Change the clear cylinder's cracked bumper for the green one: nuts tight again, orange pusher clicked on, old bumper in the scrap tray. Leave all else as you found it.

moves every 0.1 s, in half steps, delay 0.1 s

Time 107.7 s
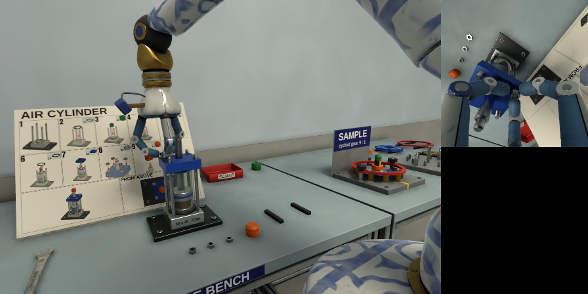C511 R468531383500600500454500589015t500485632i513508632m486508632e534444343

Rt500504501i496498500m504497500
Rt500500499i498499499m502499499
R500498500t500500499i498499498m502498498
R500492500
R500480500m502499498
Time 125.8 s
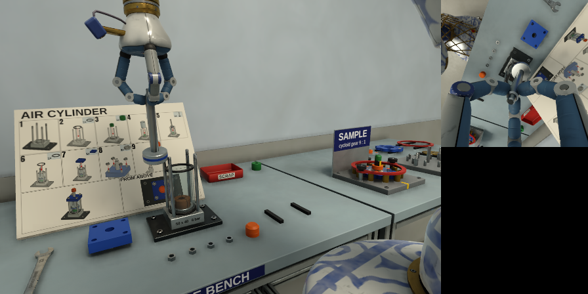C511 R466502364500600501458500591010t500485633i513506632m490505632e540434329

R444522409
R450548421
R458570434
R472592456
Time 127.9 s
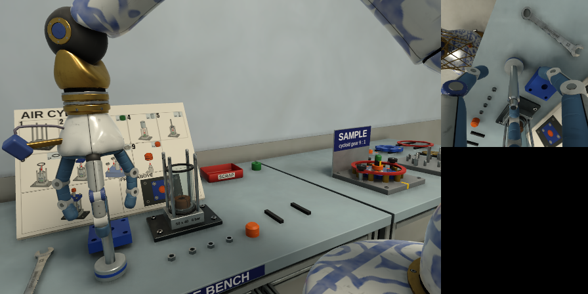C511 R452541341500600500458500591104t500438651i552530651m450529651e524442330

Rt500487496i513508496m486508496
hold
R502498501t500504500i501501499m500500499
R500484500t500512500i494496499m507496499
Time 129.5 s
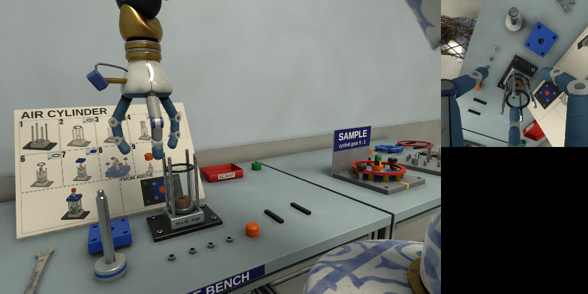C511 R469521366500600500458500591083t500449647i542525647m457525647e539435331

R546506567t500503500i500499500m501499500
R531516543t500508499i494496499m506496499
R515522520t500501501i505503501m495503501
R504516505
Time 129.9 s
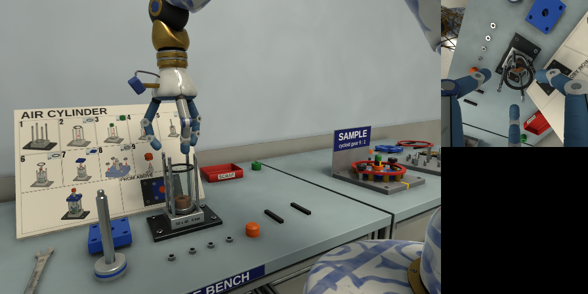C511 R477523378500600500458500591071t500453646i537521646m463521646e542436335

R500508500t500498500
R500512500
R500524500
R500532500e498508513
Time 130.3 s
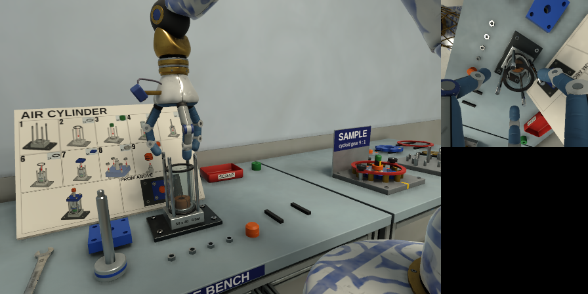C511 R478526378500600500458500591079t500452646i541524647m459524647e542436336

R500538500e497508515
R500540500e494508515
R500540500
R500534500
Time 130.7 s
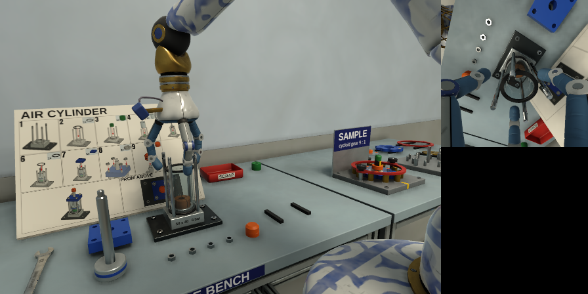C511 R477534378500600500458500591079t500452646i541524647m459524647e541438339

R500526500
R500514500
hold
hold
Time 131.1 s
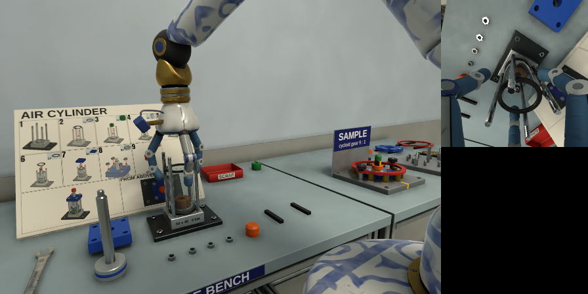C511 R477539378500600500458500591079t500452646i541524647m459524647e539440340

hold
Rt500505501i496497500m504497500
hold
Rt500505500i496498500m504497500
Rt500505500i495498500m505498500
Rt500506500i495498500m505498500
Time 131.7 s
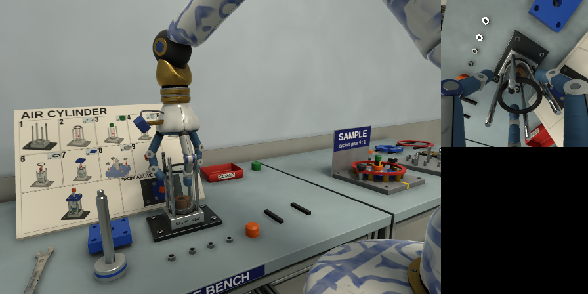C511 R477539378500600500458500591071t500456647i538521647m462521647e540440340

Rt500505500i495497500m505498500
Rt500506500i495497500m505497500
Rt500506500i499500500m500499500
Rt500506500
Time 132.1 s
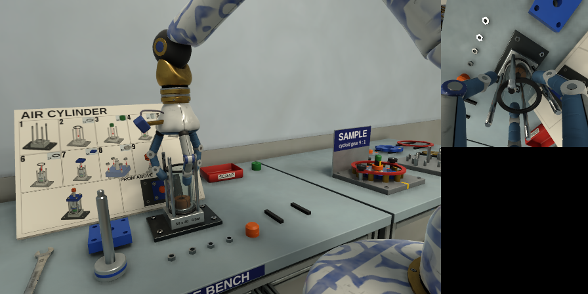C511 R477539378500600500458500591060t500463647i534519647m466519647e540440340

Rt500506499
Rt500506499m501500499
Rt500505500
Rt500504500
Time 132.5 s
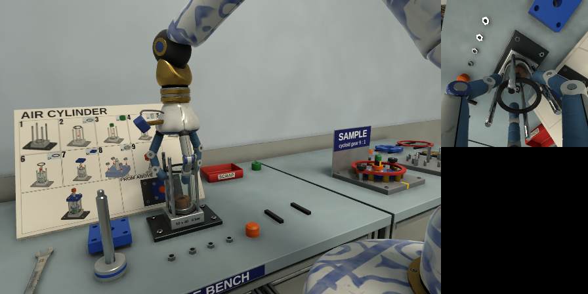C511 R477539378500600500458500591056t500471646i534520647m465519647e540440340

Rt500501500i496497499m504498500
Rt500505498i489493497m511494498
Rt500510496i482489494m517490495
R500492500t500512495i481490494m518490494
R500478500
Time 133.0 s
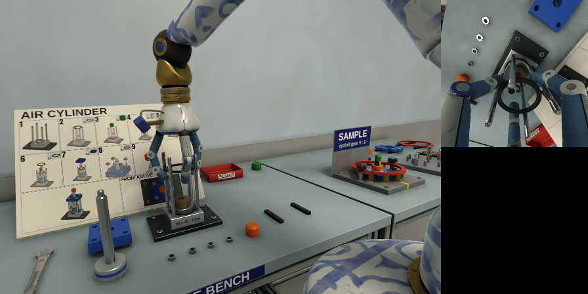C511 R477539378500600500458500591052t500473646i533518647m467518647e540440340

R500458500i482492494
R500440500
R501432498
R502430501
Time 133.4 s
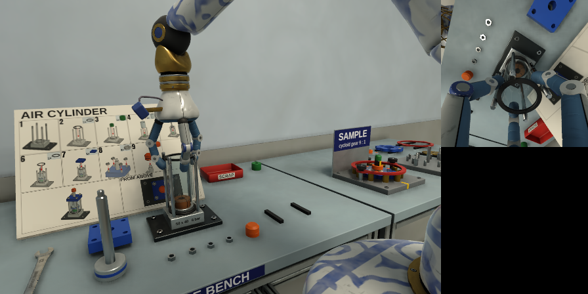C511 R477531378500600500458500591051t500474646i532518647m467518646e541438338

R502432501
R500430500
R500432500
R500434500
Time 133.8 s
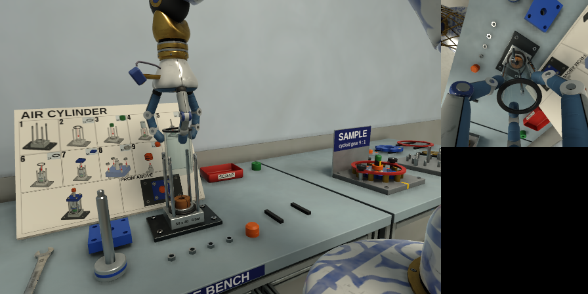C511 R478517378500600500458500591051t500474646i532518647m467518646e544435334

R507448505
R518468513
R536486525
R558494538
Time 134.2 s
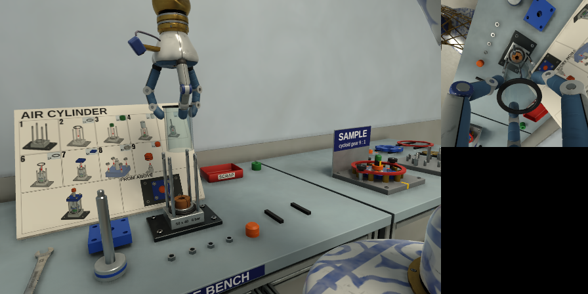C511 R479506379500600500458500591051t500474646i532518647m467518646e545434332

R578498549
R587500556
R580510553m518492494
R565530543
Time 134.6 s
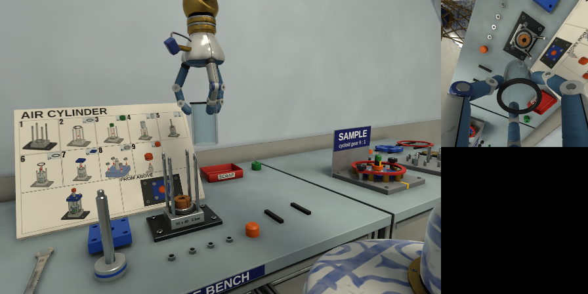C511 R494505389500600500458500591051t500474646i532518647m467518646e551432332

R541558529
R520586514
R505602503
R500608500
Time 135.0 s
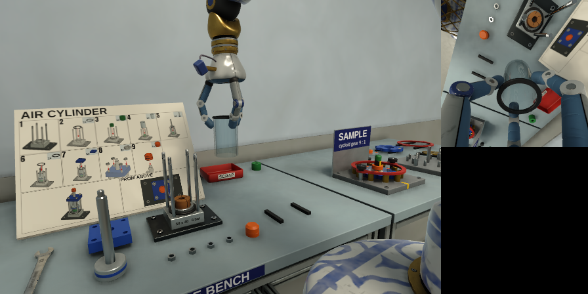C511 R504517395500600500458500591051t500474646i532518647m467518646e553433335

R500604500e492522536
R500594500e492522536
R501574498e492518529
R498552499502502501500
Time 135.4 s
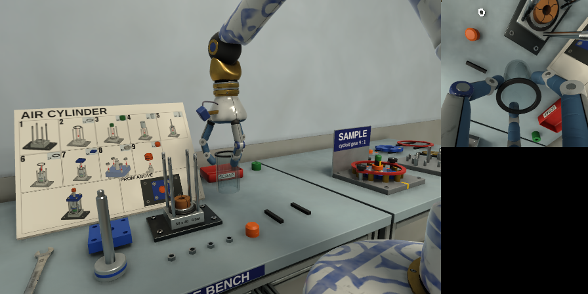C511 R504539396500600499458501591051t500474646i532518647m467518646e551437342

R500536500i482493495
R500526500
R501516498
R501506498
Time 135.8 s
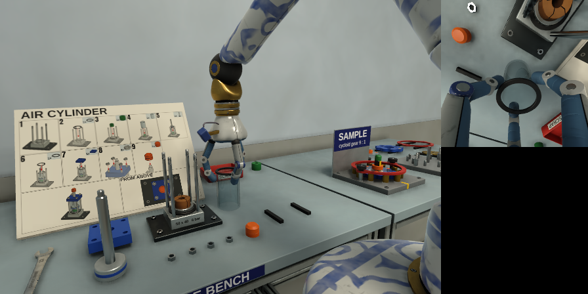C511 R504548396500600500459500591051t500474646i532519647m467518646e549440346

hold
Ri482492494m519493494
hold
Rt500505498i491496498m510496498
Rt500499500i499500500m500499500
R500498500i501500500m499500500
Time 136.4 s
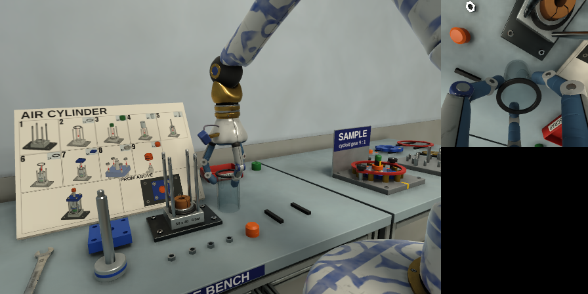C511 R504549395500600500459500591053t500473646i533519647m466519647e549440346

R500496500t500499500i501501500m499500500
Rt500498500i501501500m499501500
R500496500t500497500i502501500m498501500
Rt500487500i507504500m493505500
R500496500t500482501i511506500m489507500
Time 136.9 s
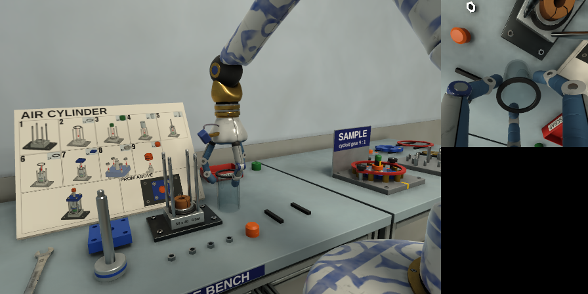C511 R504548395500600500459500591057t500471646i535520647m464519647e549440346

R500492500i508504500m492505500
R500482500i503502500m497502500
R500470500t500497500i499499500m502500500
R500458500m503499500
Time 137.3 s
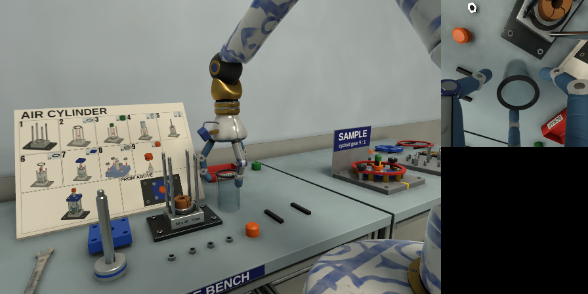C511 R504546395500600500459500591082t500453647i543525647m456525647e550439345

R500456500
R500464500
R500480500
hold
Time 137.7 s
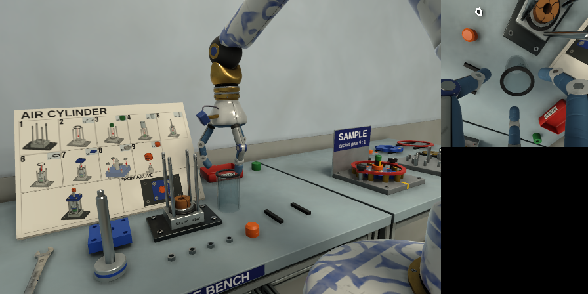C511 R504538395500600500459500591080t500452647i542524647m458524647e551437341

R500498500
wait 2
Rt500508501i492496500m507496500
Rt500505502
Rt500511500i492496500m507496500
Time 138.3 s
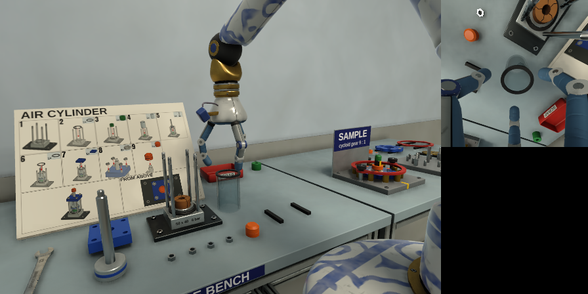C511 R504537395500600500459500591077t500454647i541523647m459523647e551436341

Rt500516497m505497500
Rt500516496
Rt500515495
Rt500514495
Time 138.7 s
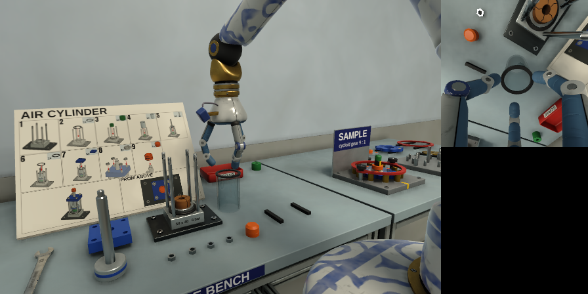C511 R504537395500600500459500591055t500471646i534519647m467519647e551436341

Rt500512495
Rt500511496
Rt500510496
Rt500509497
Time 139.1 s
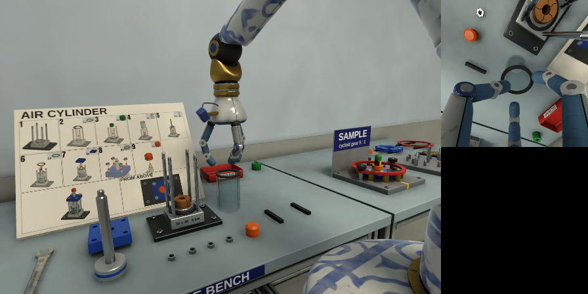C511 R504537395500600500459500591044t500486640i533519647m467519647e551436341

Rt500509496
R500498500t500508496
R501490498503500502500t500508496
R500482497509500504500t500508496
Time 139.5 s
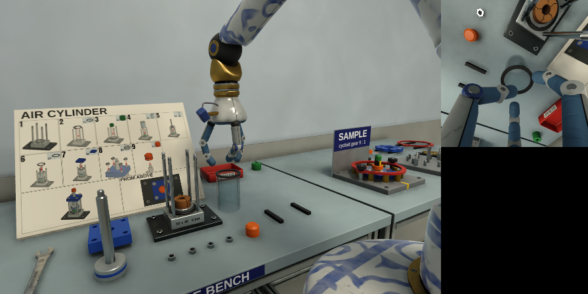C511 R504537395500600500459500591036t500498635i533519647m467519647e551436341

R499470494515500506500t500508496
R493460493520500509500t500508496
R486456485525500513500t500509491
R478460480530500513500t500509493
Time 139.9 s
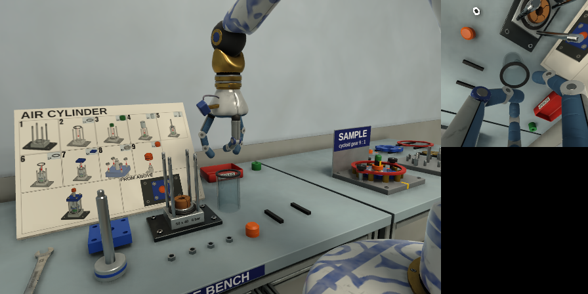C511 R503531395495599510459489590040t500508631i533519647m467519647e554432333

R470470474532500513500t500509493
R461480468532500513500t500508492
R453490462531500515500t500506493
R448496456531500515500t500504495
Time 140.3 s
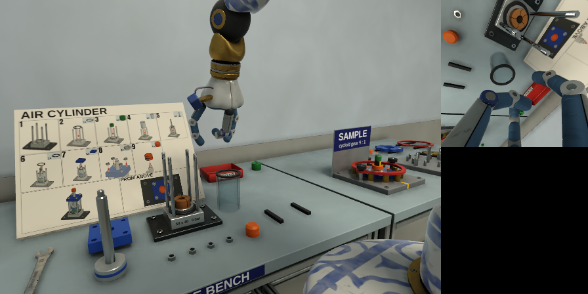C511 R496525390486594532461465585047t500519621i533519647m467519647e556427319

R444500454533500516500t500503496
R444502454531500515500t500502497
R450500460527498514500t500501497
R457502467524498512500t500501498
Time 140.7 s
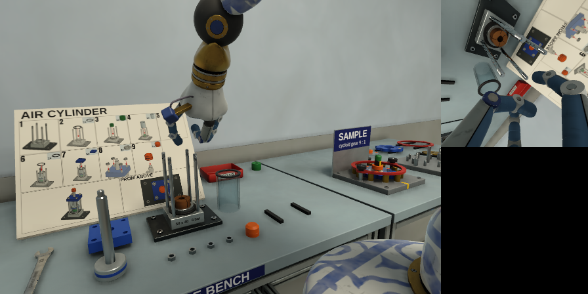C511 R485524382477582552466443574050t500524615i533519647m467519647e555426312

R472504481518500510500t500501497
R485506490511500508500t500501497
R495506497507500505500
hold
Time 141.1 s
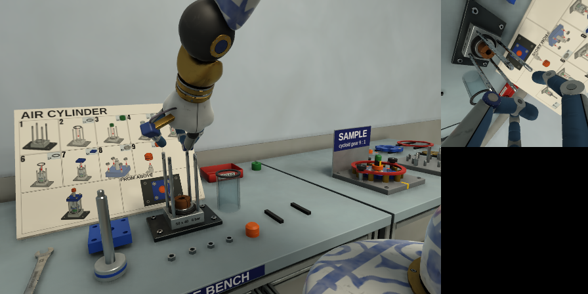C511 R478525377471573562469431566051t500525611i533519647m467519647e553426311

Rt500500501
hold
R502502501
R499512502
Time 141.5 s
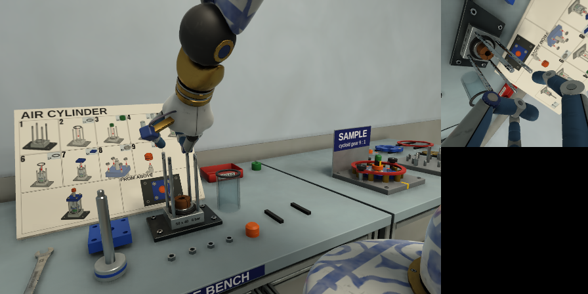C511 R478525377471572563470430565051t500525611i533519647m467519647e552426311

R499526502t500500499
R499544502500502500500
R500558500
R500564500
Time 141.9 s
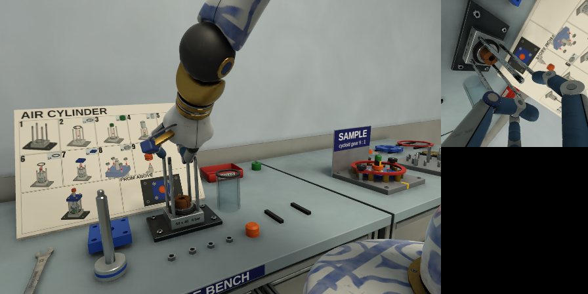C511 R478532377471572563470431566051t500525610i533519647m467519647e549428315

R500566500t500500501
R502568501
R500566500
R500556500t500500499
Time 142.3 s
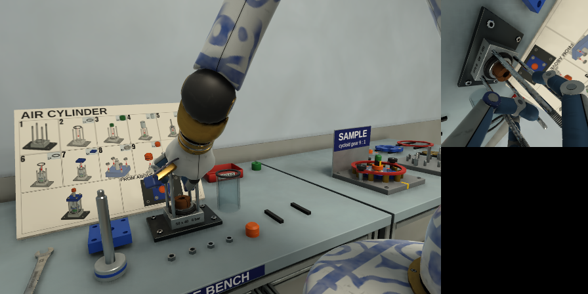C511 R478546377472572563470431566051t500525611i533519647m467519647e540432323

R501546498
R501536498
R500528500
R500514500t500500501
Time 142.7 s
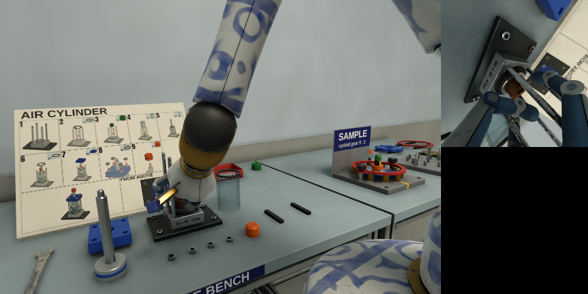C511 R478556377471572563470431566051t500525610i533519647m467519647e533437330

R500504500
hold
Rt500500499
Ri495497500m505497500
Ri497498501m503498501
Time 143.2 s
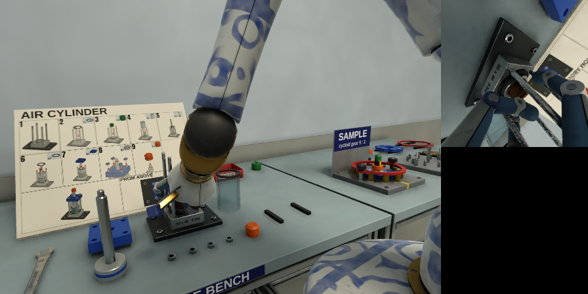C511 R478557377471572563470431566051t500525610i533519647m467519647e532439332

Rt500500501i497498501m503498501
Ri497498501m503498501
Ri497498501
Ri497498501m503498501
Rt500500499i497498501m503498501
